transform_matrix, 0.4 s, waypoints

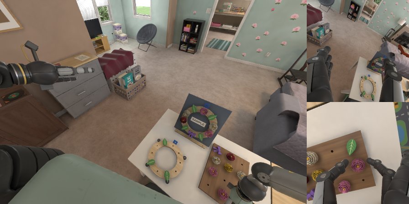R 274 -368 96, -9 -20 -97, -88 48 -2, 44, tips 0 -32 145, 23 103 129, 0 29 147, -23 103 129. L 396 447 617, 88 -21 -42, -6 -94 34, 126, tips 0 76 145, 23 -74 147, 0 -74 147, -23 -74 147. Base. Camera 127 27 861, 64 23 -73, 34 -94 0
right matrix: -0.470 -0.878 -0.092 0.274 -0.854 0.479 -0.204 -0.368 0.223 -0.018 -0.975 0.096; gripper: 0.044; thumb: 0.000 -0.032 0.145; index: 0.023 0.103 0.129; middle: 0.000 0.029 0.147; ring: -0.023 0.103 0.129
left matrix: 0.471 -0.061 0.880 0.396 0.274 -0.938 -0.212 0.447 0.839 0.341 -0.425 0.617; gripper: 0.126; thumb: 0.000 0.076 0.145; index: 0.023 -0.074 0.147; middle: 0.000 -0.074 0.147; ring: -0.023 -0.074 0.147
base: 0.000 0.000 0.000

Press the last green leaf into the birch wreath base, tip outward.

right matrix: -0.687 -0.703 -0.185 0.275 -0.679 0.712 -0.181 -0.410 0.259 0.001 -0.966 0.091; index: 0.023 0.103 0.128; middle: 0.000 0.030 0.147
left matrix: 0.471 -0.061 0.880 0.396 0.274 -0.938 -0.211 0.447 0.838 0.341 -0.425 0.617
